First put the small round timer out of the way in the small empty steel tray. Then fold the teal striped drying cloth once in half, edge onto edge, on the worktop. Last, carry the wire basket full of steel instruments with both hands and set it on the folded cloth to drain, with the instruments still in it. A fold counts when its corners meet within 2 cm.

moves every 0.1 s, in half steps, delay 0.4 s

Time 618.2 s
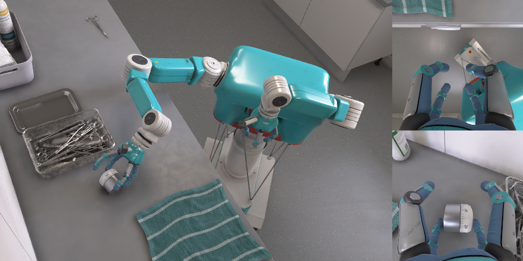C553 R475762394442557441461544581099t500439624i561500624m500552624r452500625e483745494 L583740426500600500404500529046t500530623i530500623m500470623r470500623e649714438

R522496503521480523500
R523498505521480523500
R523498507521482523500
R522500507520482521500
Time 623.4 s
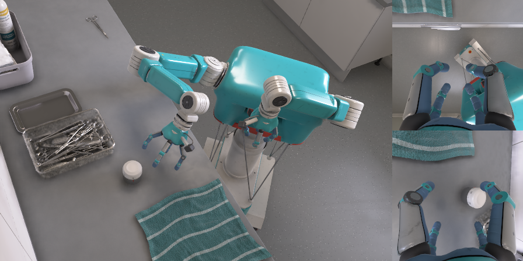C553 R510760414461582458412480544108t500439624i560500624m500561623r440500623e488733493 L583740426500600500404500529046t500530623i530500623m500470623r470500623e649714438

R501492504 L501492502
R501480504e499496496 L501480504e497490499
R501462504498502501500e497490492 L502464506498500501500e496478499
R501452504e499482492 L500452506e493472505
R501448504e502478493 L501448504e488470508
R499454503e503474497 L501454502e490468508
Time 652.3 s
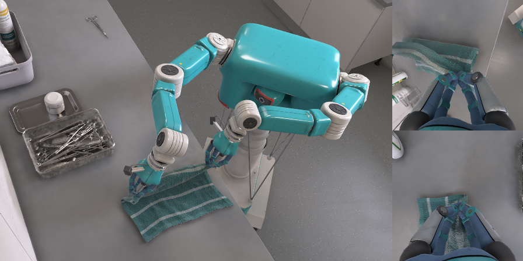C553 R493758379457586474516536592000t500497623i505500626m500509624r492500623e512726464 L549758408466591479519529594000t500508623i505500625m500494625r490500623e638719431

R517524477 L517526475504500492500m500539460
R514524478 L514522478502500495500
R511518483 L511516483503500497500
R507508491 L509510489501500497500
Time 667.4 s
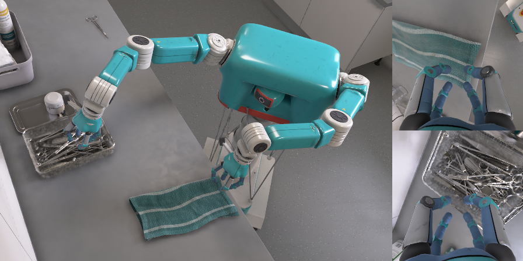C553 R442754423466593485591537520036t500475623i525500624m500525623r475500623e482725499 L558763395472594482520524595036t500525624i525500623m500476623r475500623e641722428

R440498559490532491500
R445498555490530491500
R459498542493522492500
R475498526496512495500
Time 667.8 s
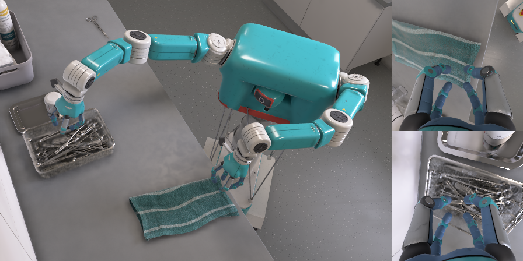C553 R428754436471594485596529494036t500475623i525500624m500525623r475500623e480725504 L558763395472594482520524595036t500525624i525500623m500476623r475500623e641722428

R488496513497506499500
hold
hold
hold
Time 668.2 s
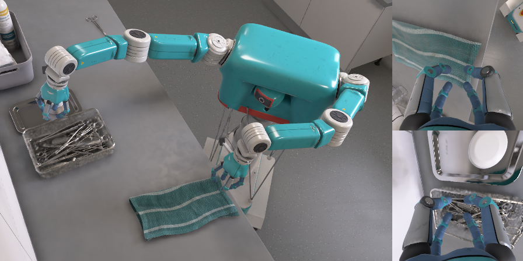C553 R417754446475595484594521474036t500475623i525500624m500525623r475500623e481725502 L558763395472594482520524595036t500525624i525500623m500476623r475500623e641722428

R500506500
R499514498
R501524496
R499534492
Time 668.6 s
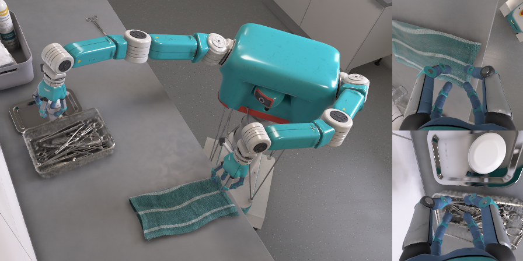C553 R416754447474595484594520472036t500475623i525500624m500525623r475500623e481725502 L558763395472594482520524595036t500525624i525500623m500476623r475500623e641722428

R498538494
R501534496500500500500
R500530500
R501526502
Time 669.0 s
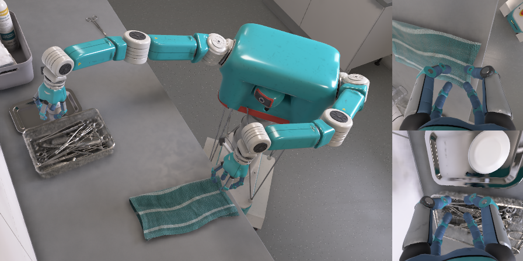C553 R416759446474595484594521472036t500475623i525500624m500525623r475500623e480728503 L558763395472594482520524595036t500525624i525500623m500476623r475500623e641722428

R501518502
R501510502
hold
hold
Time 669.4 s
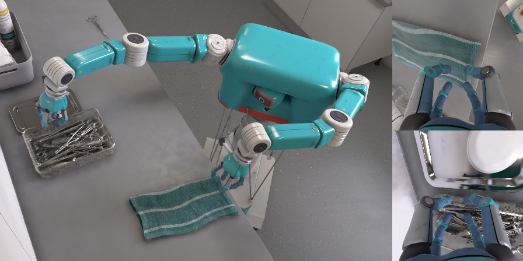C553 R415767445474595484594521472036t500475623i525500624m500525623r475500623e479731505 L558763395472594482520524595036t500525624i525500623m500476623r475500623e641722428

hold
Rt500505500i494500500m500495500r505500500
hold
Rt500505500i494500500m500495500r505500500
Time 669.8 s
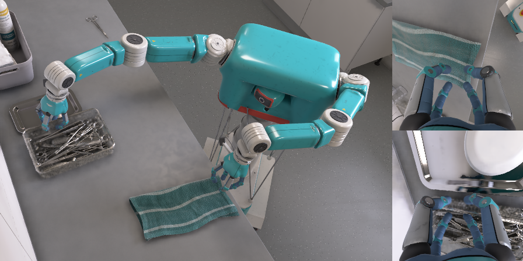C553 R415770445475595484594520472036t500475623i525500624m500525623r475500623e478732505 L558763395472594482520524595036t500525624i525500623m500476623r475500623e641722428

Rt500505500i494500500m500495500r505500500
Rt500505500i494500500m500495500r505500500
Rt500505500i494500499m500495500r505500500
Rt500505500i493500499m500494500r505500500
Rt500505500i494500500m500494500r505500500
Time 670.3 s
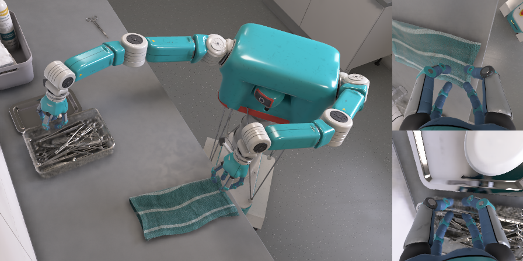C553 R415770445475595484594520472025t500481623i518500624m500520623r481500623e478732505 L558763395472594482520524595036t500525624i525500623m500476623r475500623e641722428

Rt500505500i495500500m500494500r505500500
Rt500500499i494500500m500494500r506500500
Ri494500500m500494500r506500500
Ri499500499m500499499r506500499
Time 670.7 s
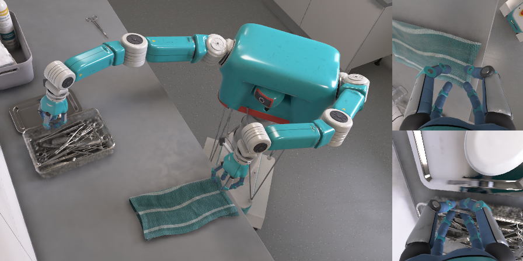C553 R415770445475595484594520472013t500487623i511500623m500513624r486500623e478732505 L558763395472594482520524595036t500525624i525500623m500476623r475500623e641722428

Rt500506497i490500494m500491494r508500495
Rt500517491i475500482m500476483r522500484
Rt500525483i465500468m500466471r532500471
Rt500519488i469500475m500471478r527500478
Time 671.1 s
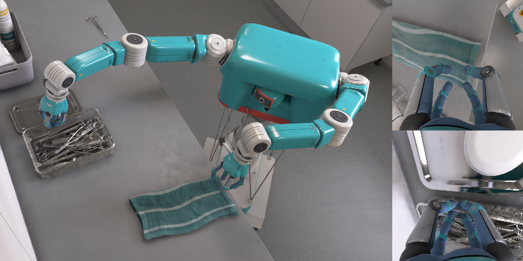C553 R415770445475595484594520472009t500487623i509500625m500510624r491500624e478732505 L558763395472594482520524595036t500525624i525500623m500476623r475500623e641722428

hold
R501494502501500502500t500520486i467500472m500469474r530500474
Rt500522484i465500467m500466470r533500470
Rt500523482i464500465m500465468r534500468
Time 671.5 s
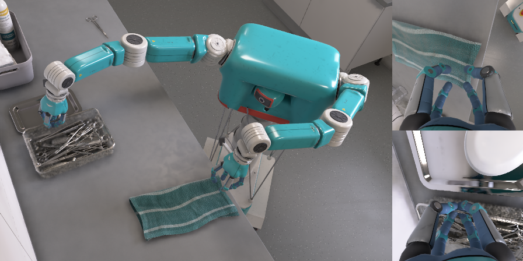C553 R415770445475596484594520472003t500491622i507500623m500508622r493500622e478732505 L558763395472594482520524595036t500525624i525500623m500476623r475500623e641722428

hold
hold
hold
R501492502
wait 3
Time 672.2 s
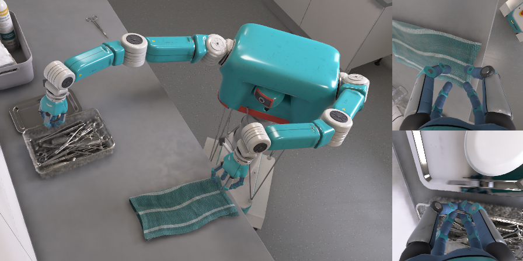C553 R415770445475595484594520472002t500491621i507500623m500507622r493500622e478732506 L558763395472594482520524595036t500525624i525500623m500476623r475500623e641722428

R511494500 L497496503503496503500
R522492501 L494494506505490507500
R537492498 L488492508508484510500
R552492497 L486490509511478513500
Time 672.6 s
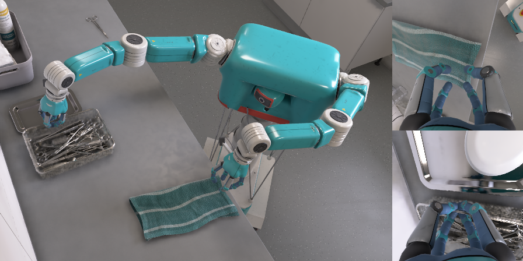C553 R415770445475595484594520472002t500492621i507500623m500507622r493500622e478732505 L558763395472594482520524595036t500525624i525500623m500476623r475500623e641722428

R562494495 L481490511512474517500
R564494497 L479488512513472519500
R564494497 L479488512513472519500
R563494497 L479490514513474519500
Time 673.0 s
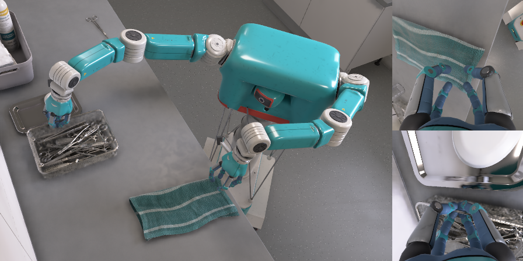C553 R422770445475595484594520471003t500491622i507500623m500507622r494500622e477731513 L555762396468593485507519598036t500525624i525500623m500476623r475500623e640723428

R564494497 L479490512513474519500
R564494497 L481490511513472519500
R563496497 L479488514512472517500
R561494500503498503500 L479488514512474517500
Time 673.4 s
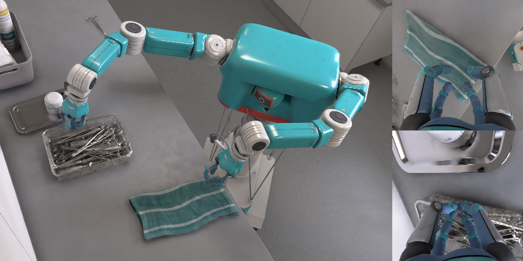C553 R436770444475595483594519471003t500491622i506500623m500508622r494500622e476730520 L549760399458590486485508598036t500525624i525500623m500476623r475500623e641723427

R563494499 L479488514513474519500
R564494497m501465468r532500469 L481490511513472519500
R564494497m501465468 L479490512513472519500
R563494497i464500464m501465468 L477490514513474519500
